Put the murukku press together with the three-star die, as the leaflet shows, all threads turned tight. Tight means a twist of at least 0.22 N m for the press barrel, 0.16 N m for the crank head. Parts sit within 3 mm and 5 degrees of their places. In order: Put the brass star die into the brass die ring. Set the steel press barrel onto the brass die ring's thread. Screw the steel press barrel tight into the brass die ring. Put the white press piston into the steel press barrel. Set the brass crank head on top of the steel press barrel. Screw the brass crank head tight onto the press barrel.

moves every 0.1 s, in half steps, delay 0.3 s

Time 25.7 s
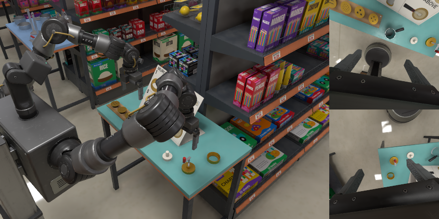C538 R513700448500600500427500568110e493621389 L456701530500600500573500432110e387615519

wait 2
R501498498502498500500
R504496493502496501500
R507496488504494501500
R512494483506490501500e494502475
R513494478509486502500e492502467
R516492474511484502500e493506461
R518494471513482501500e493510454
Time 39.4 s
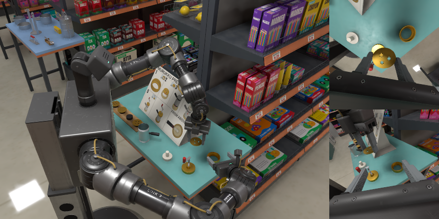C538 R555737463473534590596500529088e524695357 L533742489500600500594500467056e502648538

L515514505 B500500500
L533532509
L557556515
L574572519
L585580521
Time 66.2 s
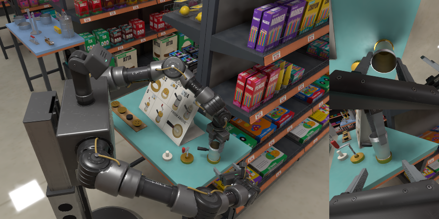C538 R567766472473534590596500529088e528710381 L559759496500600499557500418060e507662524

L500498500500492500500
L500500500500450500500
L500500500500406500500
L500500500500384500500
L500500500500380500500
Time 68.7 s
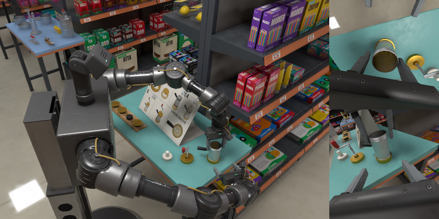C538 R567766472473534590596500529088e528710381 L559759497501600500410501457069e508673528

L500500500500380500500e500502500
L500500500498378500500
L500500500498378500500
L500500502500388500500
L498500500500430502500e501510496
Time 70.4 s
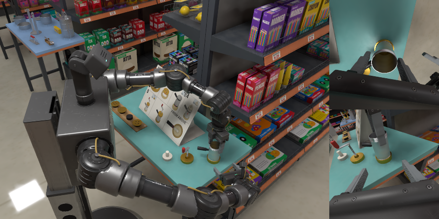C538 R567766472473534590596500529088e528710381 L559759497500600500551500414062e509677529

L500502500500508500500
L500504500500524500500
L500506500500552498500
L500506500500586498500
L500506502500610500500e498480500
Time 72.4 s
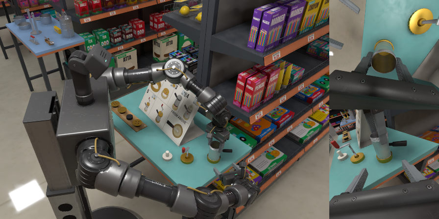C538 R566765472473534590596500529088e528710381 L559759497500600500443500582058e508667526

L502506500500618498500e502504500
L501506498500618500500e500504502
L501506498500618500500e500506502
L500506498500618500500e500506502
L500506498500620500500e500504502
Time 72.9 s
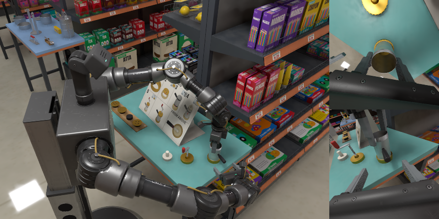C538 R567766472473534590596500529088e528710381 L559759497500600500556500583058e508666526

L498506500500620500500e500502502
L498506500500618500500e500500500
L498506500500618500500
L498506500500620500500
L498506500500618500500
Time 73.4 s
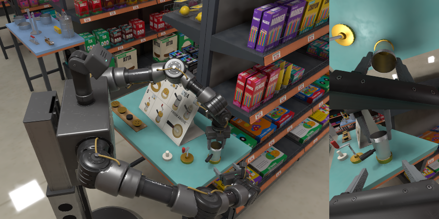C538 R567766472473534590596500529088e528710381 L559759496501600500599499490058e508666526

L499504502502594500500
L499502502502548500500
L499500504502512500511
L499500502500502500500
hold
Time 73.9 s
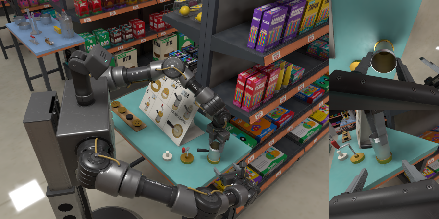C538 R567766472473534590596500529088e528710381 L559759496501600499557499418058e506661524

hold
R498502509 L500500500500474500500
R493508522 L500500500500430500500
R485516541 L500500500500398500500
R481522558 L500500500500386502500
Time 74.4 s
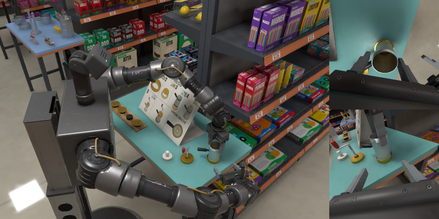C538 R567766473473534590596500529088e528710382 L559760497500600499562499422069e506661524

R479524567 L500500502500384502500
R477524569 L500500500500386500500
R478524565 L500500500500386500500
R482520556 L498500500500386500500
R485516542 L498500500500386500500
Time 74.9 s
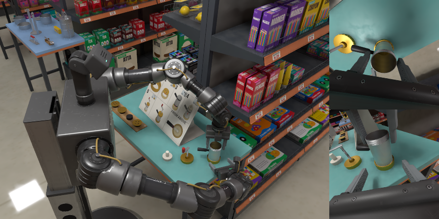C538 R562771485473534590596500529088e528714389 L559760497500600500600500500069e508667526

R489512531 L498500500500384500500e502516508
R494506520 L500500500500412500500
R498502509 L500500498500456500500
R499500502500500500466 L500500498500488500477
hold
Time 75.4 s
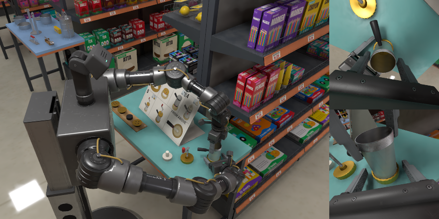C538 R558775498473534590596500529088e527719399 L559760497500600500546500589069e508673529

hold
hold
hold
hold
R498502500 L500500502500518500500
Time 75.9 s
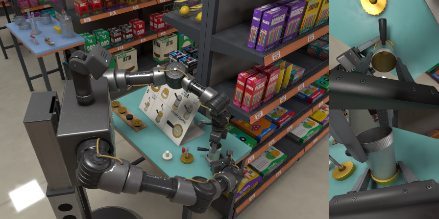C538 R558775498473534590596500529068e527719399 L559760496500600499541500591057e509674528

R498504500 L500500502500550500500
R498506500 L500500502502574500500
L500500502502584500500
R500506498498498500500 L502500501500582500500
L502500501500582500500
L502500501502578500500
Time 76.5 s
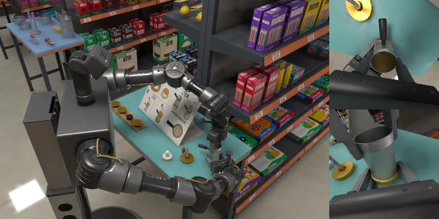C538 R558775498473534590596499529068e527719399 L559760496500600499578500563057e508671528

L500500502502568500500
L500500502502560500500
L502500501500558500500e500496498
R496504501 L502500500500546500500
hold
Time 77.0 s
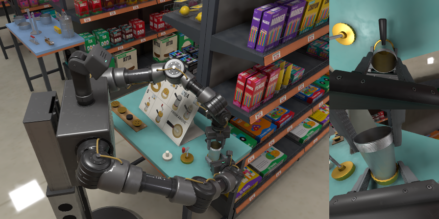C538 R558775498473534590596500529068e527719400 L559760497500600500600500503057e507667526

hold
L502500500500504498500
hold
hold
L502500500500504500512
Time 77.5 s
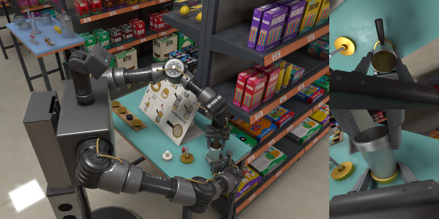C538 R558776498474534590596500528067e527719399 L559760497500600500599500484058e508666526

hold
hold
hold
L500492500
L500480500
L500460500
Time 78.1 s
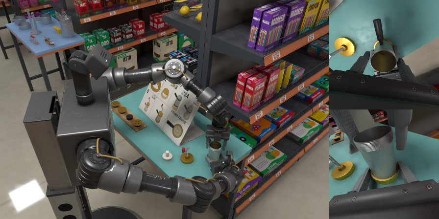C538 R558776498473534590596499529067e527719400 L559760497500600500598500482070e508666526

L498440500
L476440502500494500500
L439454504500482500500
L409480505500474500500
L395504506500470500500
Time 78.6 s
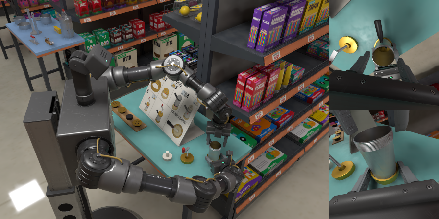C538 R558776498473534590596499529067e527719400 L558750497500600500598500482070e506658528

L390520505500468500489
L390526505499466502500
L390528505499468502477
L388528506499468502500
L390526503500468502489
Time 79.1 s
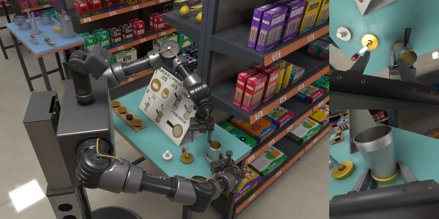C538 R558776498473534590596499529067e527719400 L534748497501600500600499507068e503655547

L396526504500470502500e501514512
L413522504500474502500e502512501
L437516504500480502500e503510497
L462510503500488502500e503506495
L484506500
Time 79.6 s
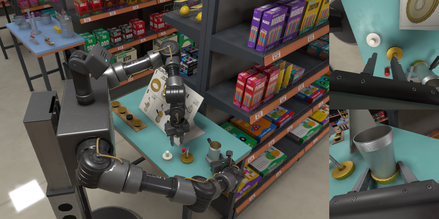C538 R558776498473534590596499529067e527719400 L506755498501600500594499535036e502659553

L496502499
L500500500
hold
hold
hold
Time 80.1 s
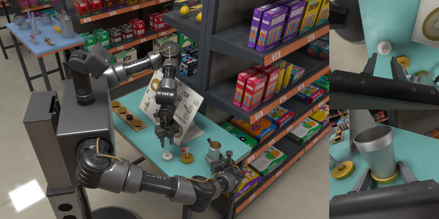C538 R558776498473534590596499529067e527719400 L499757498500600500591500542036e503660553

hold
L502502500
hold
L500500500
hold
Re503506495 L500502500
L500520500
L502540500
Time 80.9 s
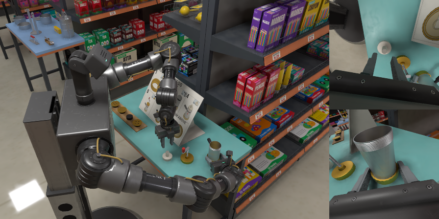C538 R558776498473534590596499529067e527719400 L499757498500600500591500542036e503660552

L504554501
L502562500
L500552500
L500536500
L500518500
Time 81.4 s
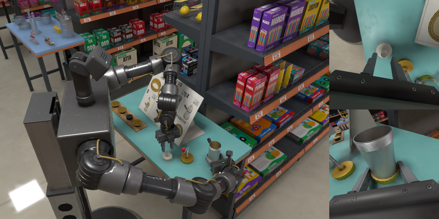C538 R558776498473534590596499529067e527719399 L499768498500600500591500542036e505670552

hold
hold
hold
L500500500498500500472
hold
L500500502500500500500
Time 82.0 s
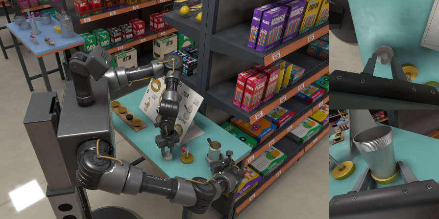C538 R558776498473534590596499529067e527719399 L499773498500600500591500542036e505674551

hold
hold
hold
L500490500
L500474500
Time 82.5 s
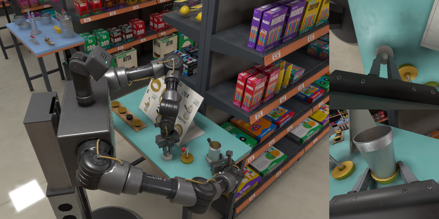C538 R558776498473534590596499529067e527719399 L499773498500600500591500542016e505674552

L514450499500496500500
L539428499500490500500
L565418497500484500500e483430508
L585422496500478500500
L602430497500474500500
L608440497500474500500
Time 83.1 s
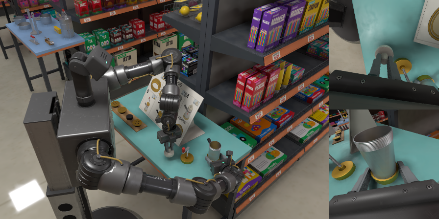C538 R558776498473534590596499529067e527719399 L505761498500600499589500546016e503663553

L612450494500472500500
L616460493500470500500
L620470494500470498500
L618480497501470498500
L602490497501474498500
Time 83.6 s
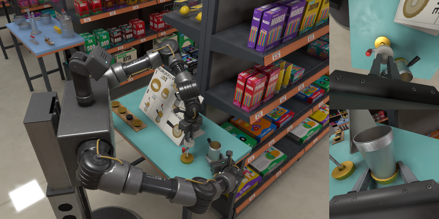C538 R558776498473534590596499529067e527719399 L532744497499600499575501566016e502655546

L577498496501482498500
L547506497501490498500
L520516499
L504522501
L500518502
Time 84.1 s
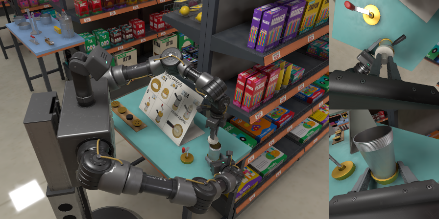C538 R558776498473534590596499529067e527719399 L557740496500600499559501581016e505659528

hold
hold
hold
L497510503494500493500
L497516505490500486500
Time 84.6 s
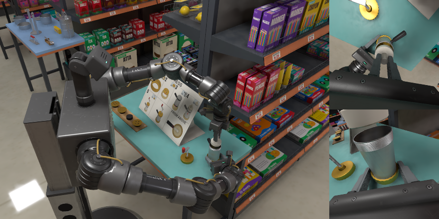C538 R558776498473534590596499529067e527719399 L559744496500600500558500581016e506661527

L497516505489500486500
L499512502492500492500
L496506501
L494502501
L497504503502500501500
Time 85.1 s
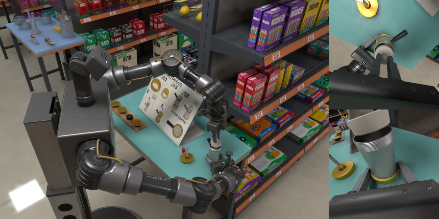C538 R558776498472534590596499529067e527719399 L558746497508600495558500581016e506662538

L500506502506500507500
L504508499509500512500
L505506497510498514500
L503502497509500510500
hold
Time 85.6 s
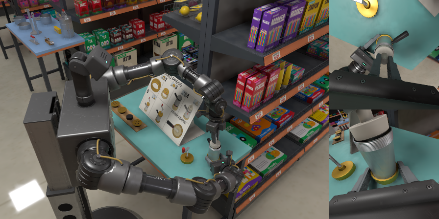C538 R558776498472534590596499529067e527719399 L558748497506600495558500581016e506663535

hold
hold
L502520500
L501542498
L500564498
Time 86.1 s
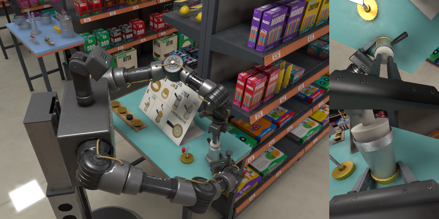C538 R558776498472534590596499530067e527719399 L558748497500600500558500581016e507664528

L500574500
L500574502
L500562500
L500544500
L500530500
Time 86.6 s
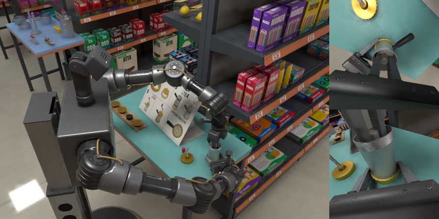C538 R558776498472534590596499530067e527719399 L558762497500600500558500581016e509674528

hold
L500504500500500500510
L500502500500500500504
hold
hold
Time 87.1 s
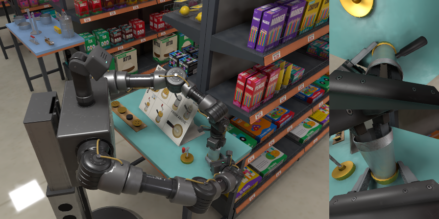C538 R558776498472534590596499530067e527719399 L558771497500600500558500581016e509679527

hold
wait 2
L500488500
L500470500
L502442500
L502416500
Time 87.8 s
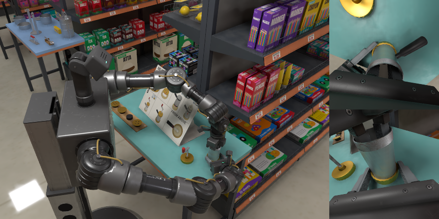C538 R558776498472534590595499530067e527719399 L558771497500600500558500581018e509679527

L500400500
L495396497500506498500
L470422487500534500500
L447454476500566500500e484438518
L433480469500586502500
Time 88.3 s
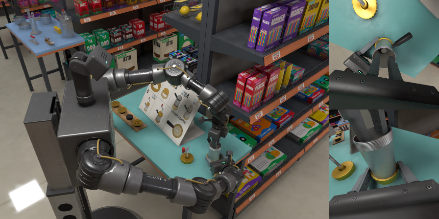C538 R558776498472534590596500529067e527719399 L558750497501600500559500581020e507665529

L428498466500592502522
L426508464500594500500
L425510462500596500540
L425512462500596502530
L430510465500592502537
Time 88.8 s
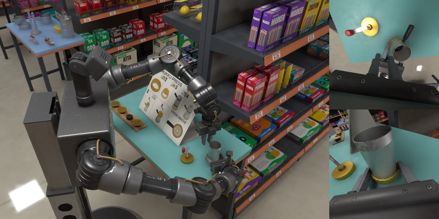C538 R558776498472534590596500529067e527720399 L542745488501600500598499520034e503653533

L442508473498574500500
L456506480498556500500
L477504489500530502500
hold
hold
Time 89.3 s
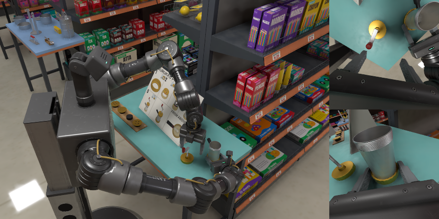C538 R558776498472534590596500529067e527720399 L526747480501600499588499452086e502648531

hold
L500500516500498500500
L500500535500496500500
L501500557500494500500
L502500569500492500500
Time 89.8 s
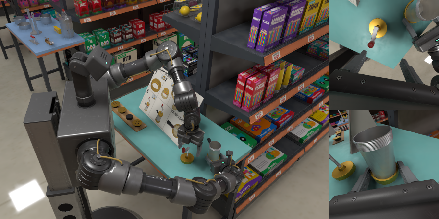C538 R558776498472534590596500529067e527719399 L524748480500600500583500445086e501648530

L500500562500492500500
L500500545
L501500522500498500500
hold
L500500500
